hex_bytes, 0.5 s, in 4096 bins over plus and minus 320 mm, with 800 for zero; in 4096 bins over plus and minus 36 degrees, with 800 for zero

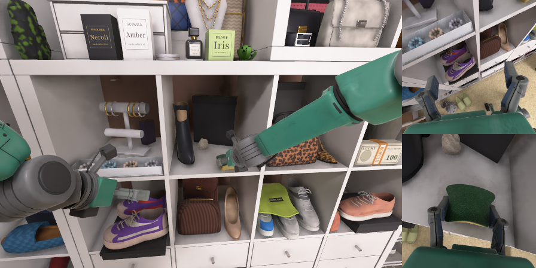R 111 330 577, -13 61 78, 99 0 16, 71. L -200 290 355, 16 65 75, 98 0 -21, 116. Base. Head 2 20. Camera 580, 0 35 94, 100 0 0

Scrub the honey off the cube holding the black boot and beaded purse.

8507E1803800800800657800800800800800800000800800800800800
